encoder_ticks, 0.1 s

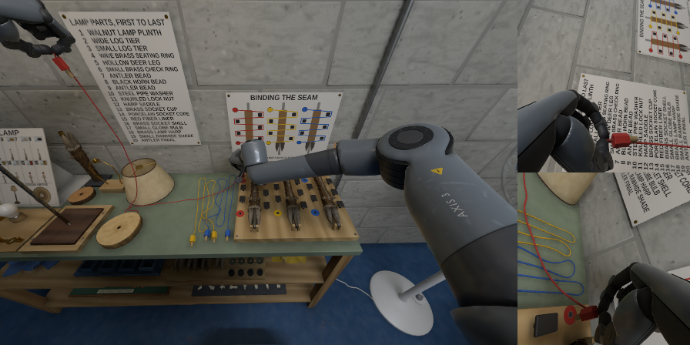R joints 95 33 -106 85 44 -37 52, 697 62 831, 38 -20 -90, 65 75 10, 0, tips 17 37 108, 24 51 109, 6 44 69, -13 41 62. L joints 43 84 10 104 80 -76 -27, 577 428 1248, 62 34 -71, -68 68 -27, 0, tips 18 -38 107, 24 -52 109, 6 -44 69, -13 -41 61. Torso joints 521. Base. Head 0 40. Camera 135 0 1286, 77 0 -64, 0 -100 0
3132,2422,846,3019,2549,1632,2635,0,17,37,108,24,51,109,6,44,69,-13,41,62,2539,2998,2158,3226,2953,1179,1740,0,18,-38,107,24,-52,109,6,-44,69,-13,-41,61,521,0,0,2048,2047,2502

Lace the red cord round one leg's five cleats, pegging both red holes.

3132,2422,846,3019,2549,1633,2635,0,18,39,107,24,49,108,6,44,69,-13,41,62,2571,3024,2157,3187,2921,1196,1723,0,18,-39,107,24,-50,108,6,-44,68,-13,-41,61,521,0,0,2048,2046,2502
